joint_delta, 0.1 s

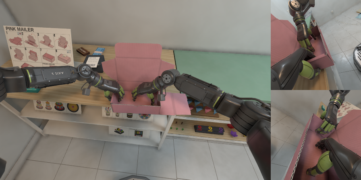R joints 66 20 -80 73 89 -52 -36, 520 19 16, 1 2 -100, 18 98 2, 86, tips 16 -5 124, 21 96 125, 4 96 125, -12 97 122, -28 97 106. L joints 85 46 -111 83 -47 40 116, 499 167 28, -4 -10 -99, -26 96 -8, 19, tips 16 -32 123, 20 -64 124, 4 -68 125, -12 -72 121, -27 -74 109. Torso joints 427. Base. Head 7 48. Camera 100 13 574, 66 8 -75, 12 -99 0

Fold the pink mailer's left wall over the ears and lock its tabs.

R488501496494501502493501t504499500i500499500m501501502r500500500l500500500 L500498502496502502499483t503467485i500515495m500510497r500502500l500501500 B500500500
